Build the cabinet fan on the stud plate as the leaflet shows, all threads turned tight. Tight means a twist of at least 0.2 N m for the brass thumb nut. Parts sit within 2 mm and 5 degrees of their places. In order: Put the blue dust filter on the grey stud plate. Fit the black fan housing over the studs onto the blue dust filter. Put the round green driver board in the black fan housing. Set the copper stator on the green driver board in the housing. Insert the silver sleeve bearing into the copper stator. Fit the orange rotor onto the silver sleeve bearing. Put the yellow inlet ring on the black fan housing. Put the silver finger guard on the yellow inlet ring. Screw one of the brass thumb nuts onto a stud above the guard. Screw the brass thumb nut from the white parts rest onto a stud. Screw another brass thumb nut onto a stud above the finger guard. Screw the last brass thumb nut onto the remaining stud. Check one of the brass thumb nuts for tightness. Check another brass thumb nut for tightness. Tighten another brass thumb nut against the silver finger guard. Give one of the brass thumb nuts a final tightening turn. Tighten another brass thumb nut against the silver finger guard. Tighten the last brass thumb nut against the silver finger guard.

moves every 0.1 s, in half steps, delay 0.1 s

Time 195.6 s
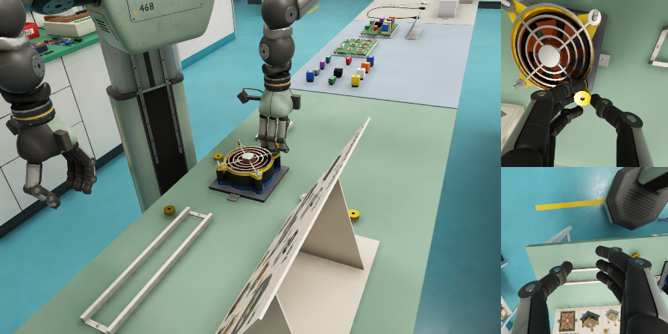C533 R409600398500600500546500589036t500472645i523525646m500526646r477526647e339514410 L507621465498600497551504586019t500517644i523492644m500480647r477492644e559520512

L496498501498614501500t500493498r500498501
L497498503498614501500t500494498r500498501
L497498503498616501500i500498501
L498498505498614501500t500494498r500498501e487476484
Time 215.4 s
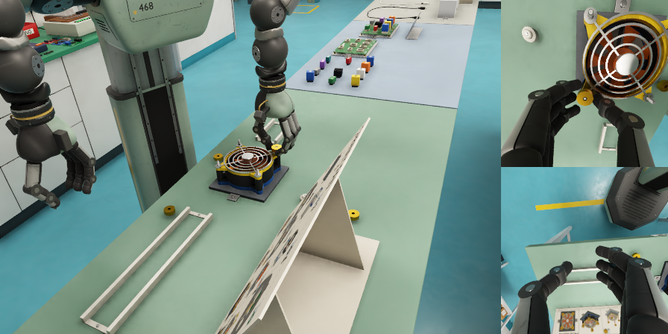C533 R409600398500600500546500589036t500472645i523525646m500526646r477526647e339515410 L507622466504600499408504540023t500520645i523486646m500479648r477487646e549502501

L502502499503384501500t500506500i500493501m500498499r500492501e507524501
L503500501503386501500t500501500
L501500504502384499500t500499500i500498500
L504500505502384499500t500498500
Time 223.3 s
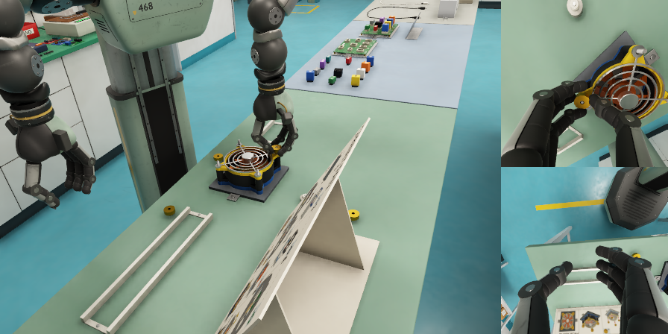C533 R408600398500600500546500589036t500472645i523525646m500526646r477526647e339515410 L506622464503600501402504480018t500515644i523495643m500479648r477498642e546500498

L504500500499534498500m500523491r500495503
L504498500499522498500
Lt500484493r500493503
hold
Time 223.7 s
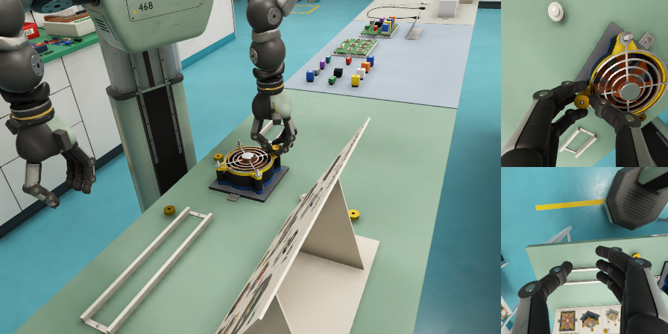C533 R408600398500600500546500589036t500472645i523525646m500526646r477526647e339515410 L505622464504600500400504502017t500515644i523495643m500480648r477500642e547501499

hold
hold
hold
hold
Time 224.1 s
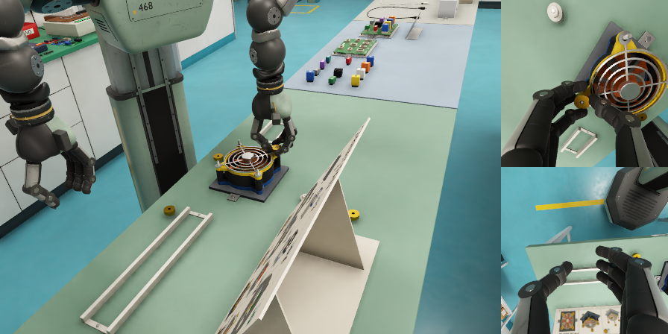C533 R408600398500600500546500589036t500472645i523525646m500526646r477526647e339515410 L505622464504600500400504502017t500515644i523495643m500480648r477499642e547501499

Lr500492504
hold
L506500500500502500500
L506500500498512501500
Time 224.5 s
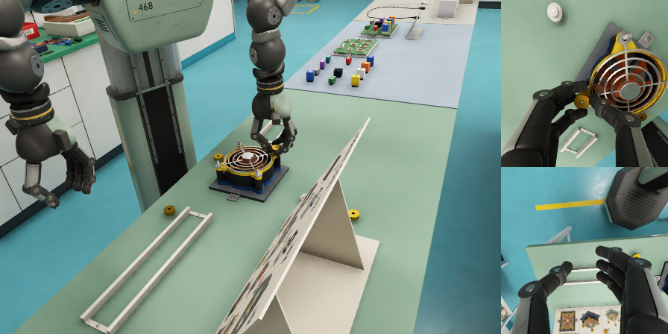C533 R408600398500600500546500589036t500472645i523525646m500526646r477526647e339515410 L505622464504600500400504502017t500515644i523495643m500480648r477499642e547501499

L504500500498526501500e507510506
L504500500499534498500e511522506
L504500500499534498500
L504500499498526501500t500485494r500490504
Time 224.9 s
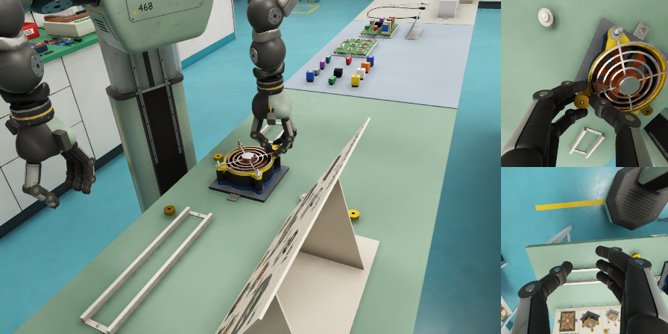C533 R408600398500600500546500589036t500472645i523525646m500526646r477526647e339515410 L505622464504600500402504518017t500515644i523495643m500480648r477500642e549503500

hold
L506500498
L506500498499502498500t500486494i500499500m500523490
Lr500489504
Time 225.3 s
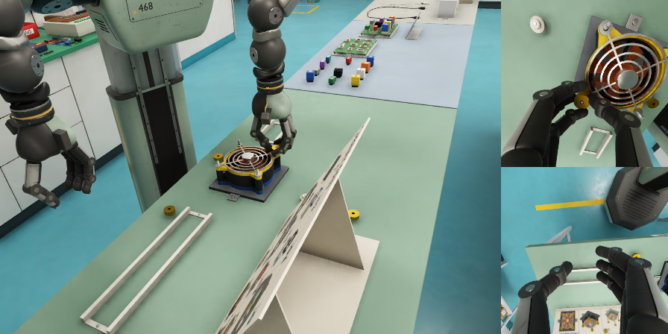C533 R408600398500600500546500589036t500472645i523525646m500526646r477526647e339515410 L505622464503600499404503528017t500514644i523495643m500480648r477500642e549504501

hold
L506500498498512501500r500489505
L504500499497528499500
L504500499499536498500
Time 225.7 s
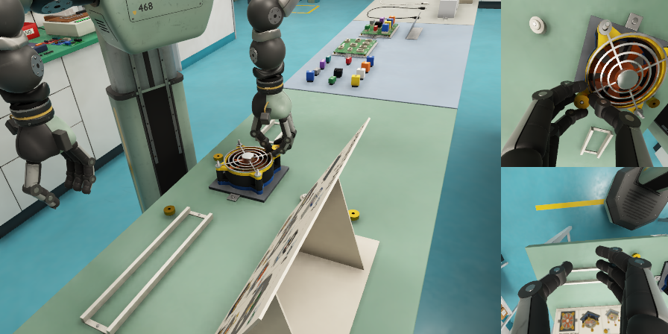C533 R408600398500600500546500589036t500472645i523525646m500526646r477526647e339515410 L505622464503600499405503531017t500514644i523494643m500480648r477500641e549503501

L504500499499536498500
L506500498499524498500
L506500498497512499500m500524490r500486506
hold
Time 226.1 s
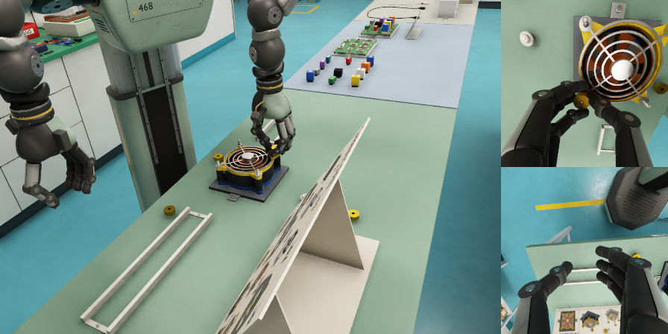C533 R408600398500600500546500589036t500472645i523525646m500526646r477526647e339515410 L505622465503600498414504550017t500514644i523494643m500479647r477502641e549502500

hold
L505500496500518500500
L505500496499532498500
L504498499499536498500r500484507
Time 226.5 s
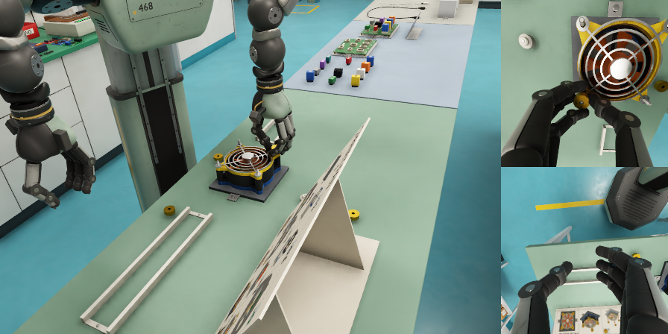C533 R408600398500600500546500589036t500472645i523525646m500526646r477526647e339515410 L505622465503600498417503555017t500514644i523494643m500479647r477502641e549502501

L503500497497536499500
L503500497498524501500
Lr500489504
hold
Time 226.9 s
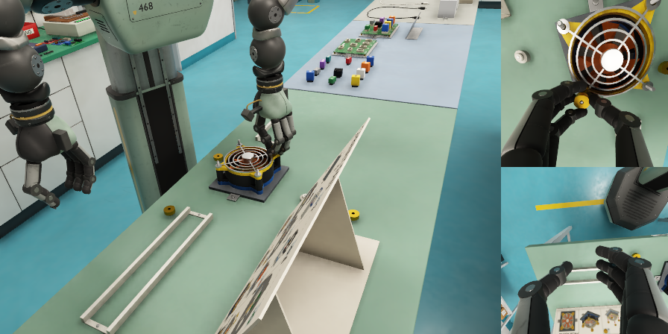C533 R408600398500600500546500589036t500472645i523525646m500526646r477526647e339515410 L505622465502600498430503572018t500515645i523494643m500479647r477499643e549501501

hold
Lt500492497m500512496r500495502
Lt500499500m500501500r500499500
Lt500501500i500499500m500499500
hold
Lt500501500i500498500m500499500r500497501
Li500498500m500499500r500496501
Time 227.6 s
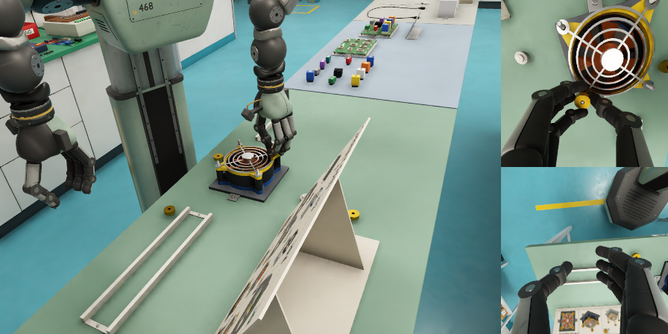C533 R408600398500600500546500589036t500472645i523525646m500526646r477526647e339515410 L505622465502600498431503572021t500517645i523493643m500478648r477500642e549501501

Lt500504500i500494501m500495500r500490502
Lt500509500i500488502m500493499r500478504
Lt500512500i500486503r500475505
Lt500512499i500488502m500497499r500471505
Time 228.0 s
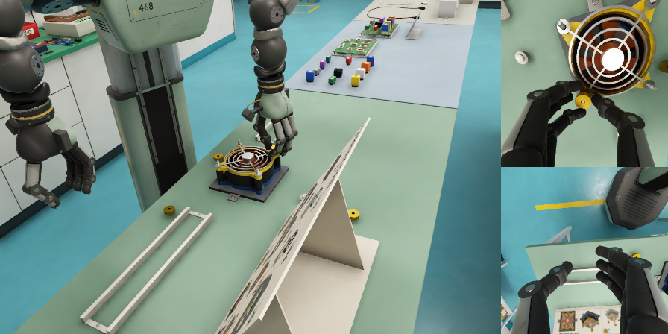C533 R408600398500600500546500589036t500472645i523525646m500526646r477526647e339515410 L505622465502600497431503572030t500522645i523485645m500473647r477491643e549501501

Lt500510500m500500499
Li500496501m500502500r500496501
Lm500503500r500503500
hold
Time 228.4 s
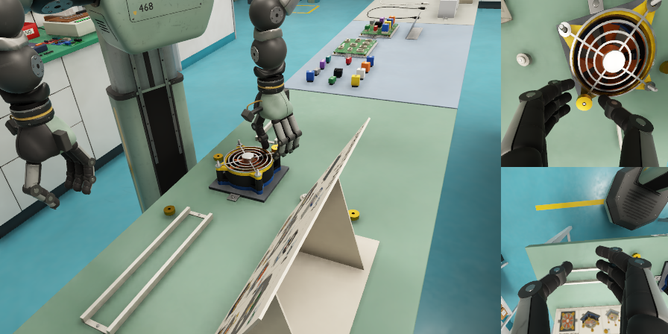C533 R408600398500600500546500589036t500472645i523525646m500526646r477526647e339515410 L505622464502600497431503573040t500531644i523476646m500473646r477471646e549501501

Lt500501500r500503500
Lt500500501
Lt500499501
Lt500498501
Lt500497500
R505500507500490500500 L503486503t500497500
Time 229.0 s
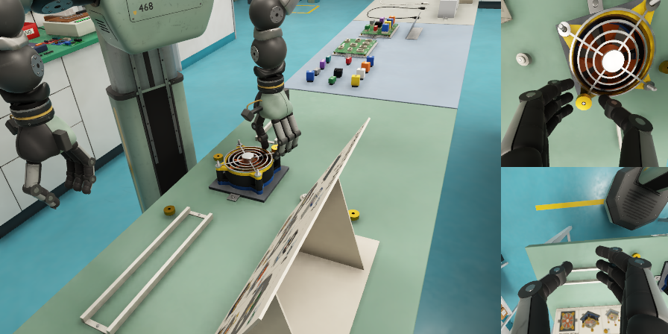C533 R408600398500600500546500589036t500472645i523525646m500526646r477526647e339515410 L505622464502600497431503573039t500531645i523475647m500475646r477475646e549501501

R512502513500474500500 L505468507499496498500t500496500
R522506523500452500500 L521456524500482500500
R532512532500430500500e532480478 L543454547501466502500
R538514536500418500500e546480475 L561464566499452503500
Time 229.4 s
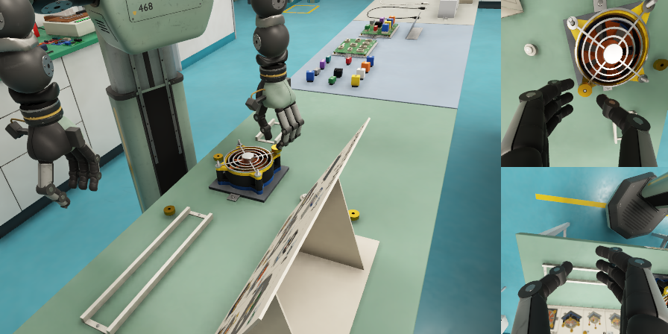C533 R412602401500600500521500598036t500472645i523525646m500526646r477526647e341515408 L508615467502600497425504566035t500528645i523475647m500475646r477475646e550497505

R541512537500412500500e548480474 L569474576501444502500e553504606
R539514538500412500500e552484475 L572480577501442502500e557528619
R539516538500410500500e555484476 L574482576501442502500e549536627
R539516538500410500500e559488476 L572482577501442502500e536534628
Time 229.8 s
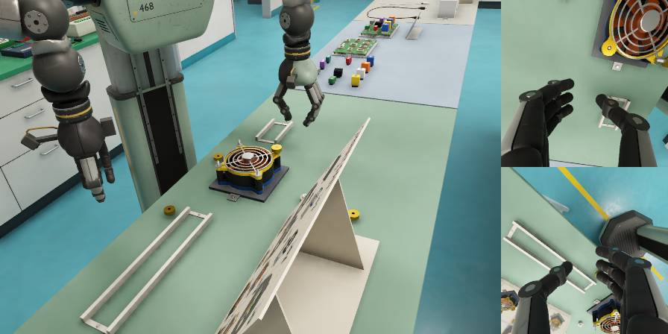C533 R421605408499600499457500590036t500472645i523525646m500526646r477526647e351510403 L523609482502600498405502530034t500527645i523475647m500475646r477475646e562497528

R539514538500412500500e562490477 L569480576503442501500e525536626
R539516538502412499500e567490479 L569480576503442501500
R538516536502412499500 L569482576503442501500
R538516536500410500500 L572480577503440501500
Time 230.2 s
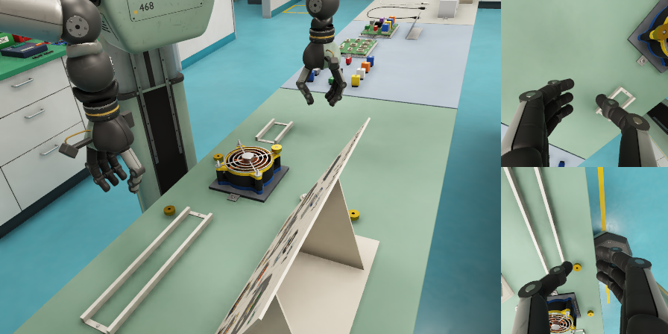C533 R430609416499600499410499544036t500472645i523526646m500526646r477526647e365508398 L539605498501600499401501487034t500527645i523475647m500475646r477475646e568504556

R538516536501412502500 L569480576503442501500
R538516536503410501500e573494490 L569482574502444499500
R538516534503412501500e575494493 L565484569502448499500
R534528531502422499500e571508495 L548488554503458501500
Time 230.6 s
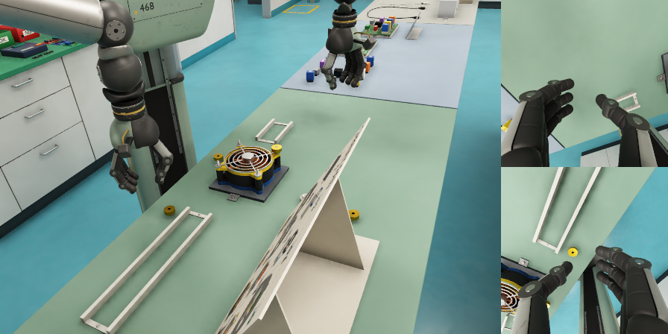C533 R438613424498600499403498478036t500472645i523526646m500526646r477526647e380507395 L555601514501600500416500446034t500527645i523475647m500475646r477475646e564511582

R528546527502434499500 L531494535502472499500
R516554517500456500500 L516500517502486499500
R505546507500480500500
R498528501e503528497
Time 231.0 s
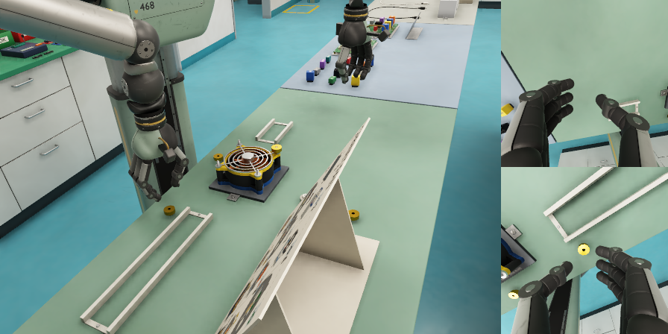C533 R444623428497600499420497440036t500472645i523526646m500526646r477526647e395511393 L561601520500600500427500432034t500527645i523475647m500475646r477475646e561516591

Re495518498 L496498500499500498500
hold
hold
L498498501
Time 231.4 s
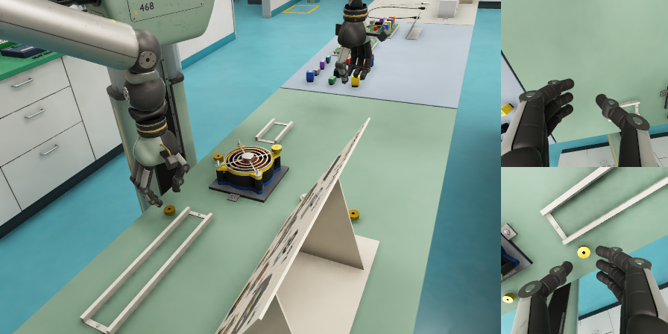C533 R444625428498600499420497440036t500472645i523526646m500526646r477526647e395515393 L561601520500600500427500432034t500527645i523475647m500475646r477475646e561516592

hold
R497500499
R497500497 L495496498
hold
hold
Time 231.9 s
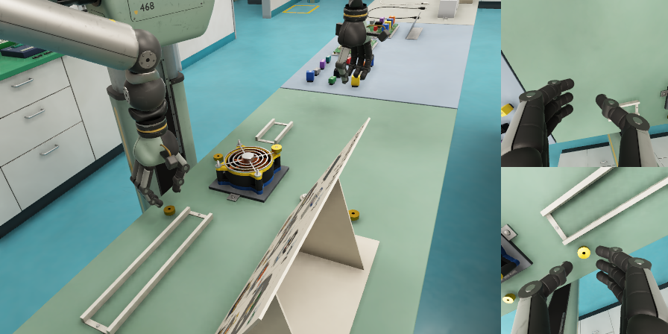C533 R444625428498600499420497440036t500472645i523526646m500526646r477526647e395515393 L561601520500600500427500432034t500527645i523475647m500475646r477475646e561516591

hold
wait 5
R498514501500498500500
R498528501500496500500
R499536498499496498500
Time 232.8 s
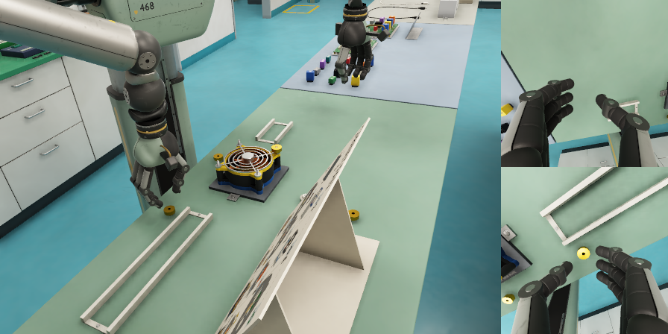C533 R444626428498600499421497439036t500472645i523526646m500526646r477526647e395515393 L561600520500600500427500432034t500527645i523475647m500475646r477475646e561516591

R500540500
R498534501
R496524501e499526498
R498512501e497516499
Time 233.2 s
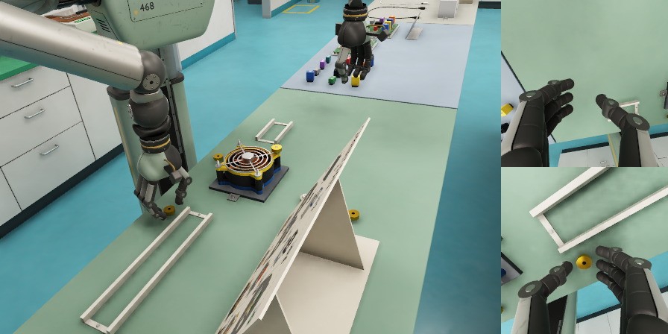C533 R444634428498600499422498438036t500472645i523526646m500526646r477526647e397521393 L561601520500600500427500432034t500527645i523475647m500475646r477475646e561516591

R498502501e497508499
hold
hold
hold
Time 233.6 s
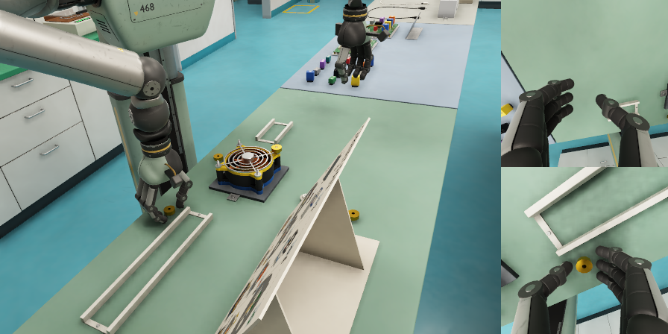C533 R444636428498600499422498438036t500472645i523526646m500526646r477526647e396524393 L561601520500600500427500432034t500527645i523475647m500475646r477475646e561516591

hold
hold
R496500501
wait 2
R498498501
hold
Rt500503500i500497500m500497500r500497500
Rt500504500i500496500m500496500r500495500
Rt500504500i500496500m500496500
